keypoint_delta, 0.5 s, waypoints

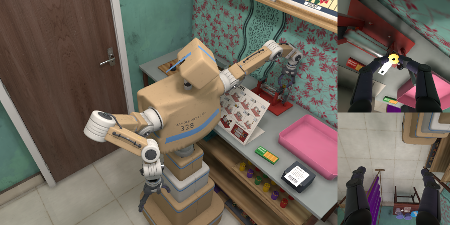R -77 1116 619, 0 100 0, 80 0 60, 126, tips 0 -74 146, 0 74 147. L 751 1184 1478, -1 100 1, 95 1 -31, 18, tips 0 18 145, 0 -17 146. Base. Camera 1345, -1 69 72, 100 2 0

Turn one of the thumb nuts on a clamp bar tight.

R500500499 L501499499509499515486499484t500505500i500495500 B500500500
